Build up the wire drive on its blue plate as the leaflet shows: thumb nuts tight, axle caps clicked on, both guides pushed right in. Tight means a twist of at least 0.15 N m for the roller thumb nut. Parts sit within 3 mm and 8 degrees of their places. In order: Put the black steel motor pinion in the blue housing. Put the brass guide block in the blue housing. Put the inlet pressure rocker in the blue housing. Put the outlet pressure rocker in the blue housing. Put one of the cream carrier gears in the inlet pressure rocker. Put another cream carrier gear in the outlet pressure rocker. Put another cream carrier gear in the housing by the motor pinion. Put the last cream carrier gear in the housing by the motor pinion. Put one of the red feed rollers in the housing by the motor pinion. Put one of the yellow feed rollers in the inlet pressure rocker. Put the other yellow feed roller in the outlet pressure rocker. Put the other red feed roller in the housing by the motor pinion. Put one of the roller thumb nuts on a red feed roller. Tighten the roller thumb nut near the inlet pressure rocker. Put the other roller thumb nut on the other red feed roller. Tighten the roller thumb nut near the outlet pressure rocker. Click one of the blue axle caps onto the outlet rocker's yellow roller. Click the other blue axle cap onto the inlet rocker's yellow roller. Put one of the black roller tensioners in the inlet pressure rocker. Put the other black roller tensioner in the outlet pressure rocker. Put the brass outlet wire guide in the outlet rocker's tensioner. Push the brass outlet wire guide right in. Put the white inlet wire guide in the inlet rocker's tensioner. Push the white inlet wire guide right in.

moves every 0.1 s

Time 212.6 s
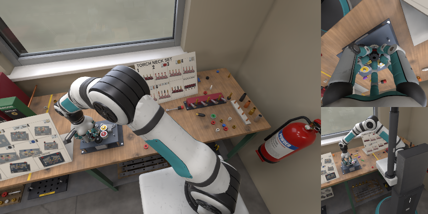C553 R408681344500600500461500592030t500477647i522493647m513519646r487519646l479493646e481558304

R502499500500451500500
R501499500500451500500
R501499499500451500500
R501499499500451500500
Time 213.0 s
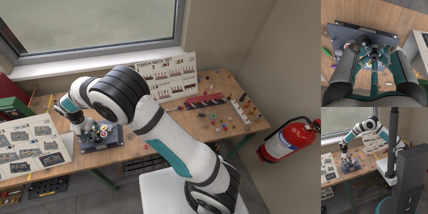C553 R408681344500600500408500540030t500477647i522493647m513519646r487519646l479493646e481559304

R501498499501451500500
R501498499501450500500
R502499499500450500500
R502499499500451500500
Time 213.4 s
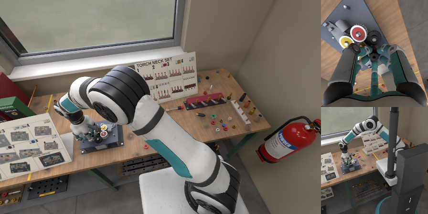C553 R408681344500600500403500475030t500477647i522493647m513519646r487519646l479493646e481558304

R501499499500451500500
R501499499500451500500
R501499499500451500500
R501499500500453500500
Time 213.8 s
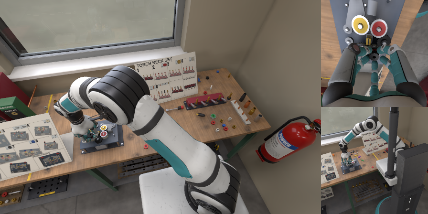C553 R408681344500600500455500411030t500477647i522493647m513519646r487519646l479493646e481559304

R501498500500465500500
R501498499500478501500
R501499499500483501500
R502499499501484500500
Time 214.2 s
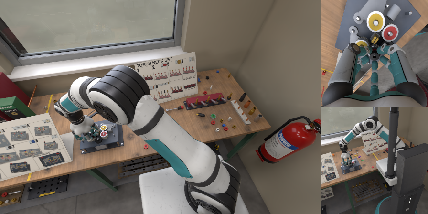C553 R408681344500600500486500401030t500477647i522493647m513519646r487519646l479493646e481558304

R502499499501484500500
R501499499500482500500
R501499499500470500500
R501499500500457500500
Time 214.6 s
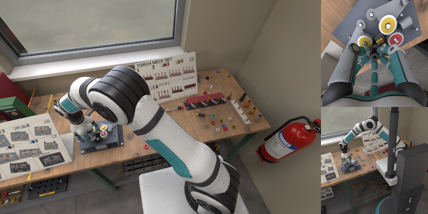C553 R408681344500600500520500402030t500477647i522493647m513519646r487519646l479493646e481558304

R501498499500452500500
R502498499500455500500
R502499499500472500500
R501499500500490500500
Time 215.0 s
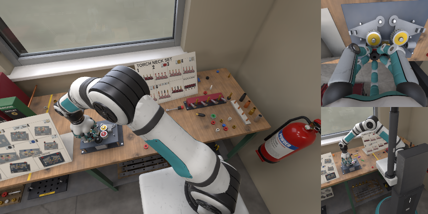C553 R408681344500600500573500432030t500477647i522493647m513519646r487519646l479493646e481558304

hold
Rt500502500i498500500m500499500r500499500l501500500
Rt500505500i495501500m498496500r502497500l504501500
Rt500505500i495501500
Rt500505500i494502500m497496500r502497500l504501500
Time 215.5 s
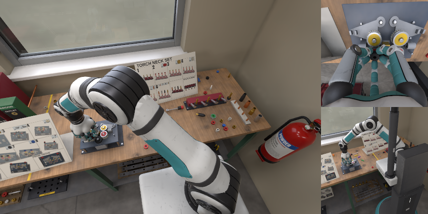C553 R408681344500600500573500432024t500481647i519494647m512516647r488517646l481494646e481559304

Rt500505500i499500499m497496500r502496500l504502500
Rt500500499m500500499r502496500l505502500
Rt500504498i493502497m497495497r503496498l505501498
Rt500510495i485505493m492489493r507491494l511503493
Rt500512494i482506491m490486492r508489492l514504491
Rm490487492r508489492
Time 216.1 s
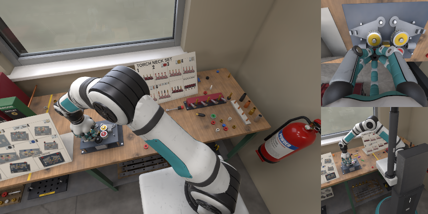C553 R408681344500600500573500432019t500483647i517495647m511515647r489514646l484495646e481559304

Ri484505491
Rr509490492
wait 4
R502499499500504501500
R502499499500522501500
R501499499500538500500
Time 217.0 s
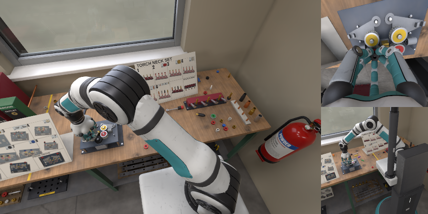C553 R408681344500600500556500417019t500483647i517495647m511514647r490514646l484495646e481558304

R501499499500535500500t500511494i483505491m490487491r509489492l514504491
R501498498500524500500t500513493i481505489m489485489r511487491l516505490
R501498498500518500500t500511494i483505491m490487491r509489493l514504492
R501499499500516500500r509489492
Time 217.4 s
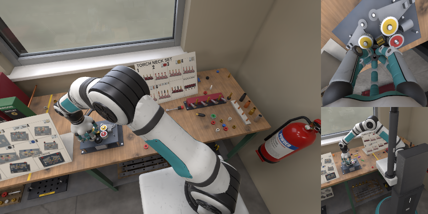C553 R408681344500600500522500402019t500483647i517494647m511514646r490514646l484495646e481558304

R501498499500516500500t500513493i481506489m488486490r510488491l516504490
R501498499500519500500t500515491i479507487m487484488r512486489l518505488
R501499498500531501500t500513493i481506489m488486490r511488491l516504490
R501499498500544501500t500514492i479506488m487484489r512486490l518505489
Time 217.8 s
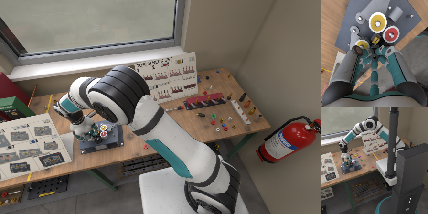C553 R408681344500600500490500400019t500483647i517495647m511514646r490514646l484495646e481558304

R501498498499550500500t500515491i478507486m487484487r512486488l519505488
R501498498499551500500
R501499498500551500500i479507487r512486489
R501498498500551501500m487484488
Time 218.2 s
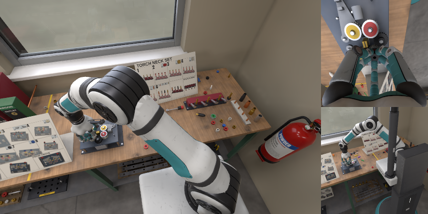C553 R408681344500600500418500443019t500483646i516495647m511514646r489514645l484494646e481559304

R501498498500551501500
R501498499500551500500
R500498499500550500500
R500498498500550500500
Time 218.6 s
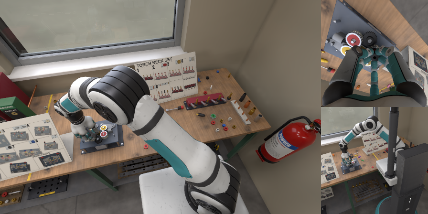C553 R408681344500600500401500517019t500483646i516495647m510514646r489514645l484494646e481559304

R500498499500551501500
R500498499500551501500
R500498499500551500500
R500498499500551500500
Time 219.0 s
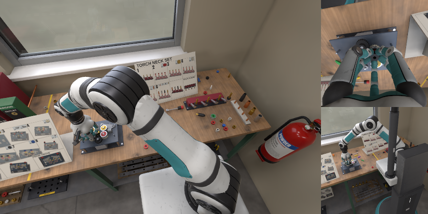C553 R408681344500600500442501582019t500483646i516495647m510514646r489514646l484495646e481559304

R500498499500551501500
R501498499500551501500
R501498499500551500500
R501499499500551500500i479505487r514486489
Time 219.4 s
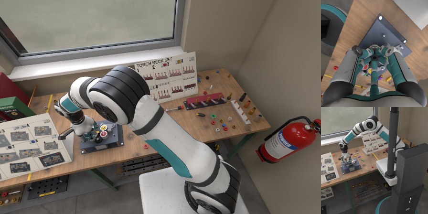C553 R408681344500600500517500599019t500483646i516495647m510514646r489514646l484495646e481559304

R501499499500551500500
R501498499500550500500
R501498499500550500500
R501499499500551500500
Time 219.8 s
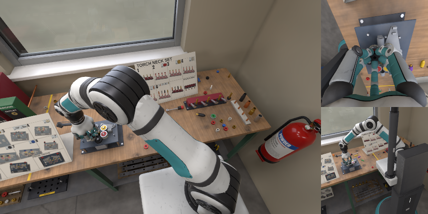C553 R408681344500600500581500559019t500483646i516494647m511514646r490515646l484495646e481558304

R501499499500551500500
R501498499500551500500
R501499499500551500500
R501499499500547500500
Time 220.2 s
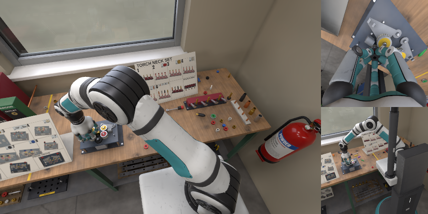C553 R408682344500600500599500485019t500483646i516494647m511514646r490515646l484495646e481559304

R501498499500529500500
R501498499500510500500
Ri479507488l520503488
Rt500510495i485505492m490489492r509490493l514501492
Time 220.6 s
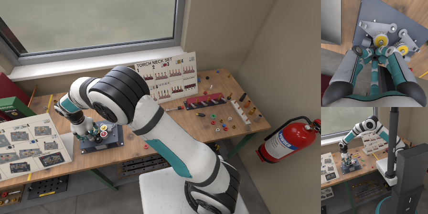C553 R408682344500600500595500469019t500483646i516494647m511514646r490515646l484495646e481559304

Rt500508496i489504494m492492494r507492494l511501494
Rt500503499i496501498m497497498r503497498l504501498
Rt500500499i499500500m500499500r500501500l500501500
R502498499t500499500i500499500m501500500l499500500
R502498499500497500500
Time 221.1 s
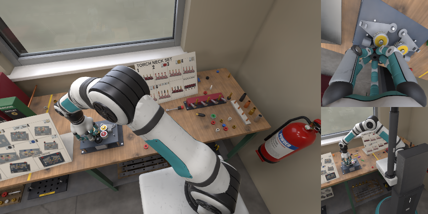C553 R408681344500600500595500469023t500481647i518494648m512516647r489516646l483494646e481558304

R501498499500479500500t500500499i500499499m500500499r500501499l499500499
R501499499500459500500t500498499i502499498m501502499r499502499l497500499
R501499499500451500500t500497499i502499498m502503499r498503499
R501499499500449500500i502499499r499502500l498499500
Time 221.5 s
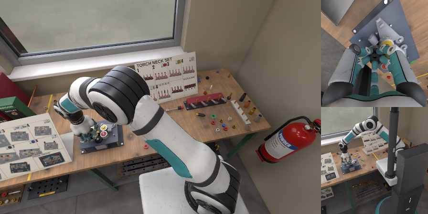C553 R408681344500600500596500529027t500479646i520493646m513518646r488518645l480494645e481559304

R501499499500449500500i503499501r499501501
R502499500500449500500t500499501i502500501m500500501l499499501
R502498500500449500500
R501498499500449500500
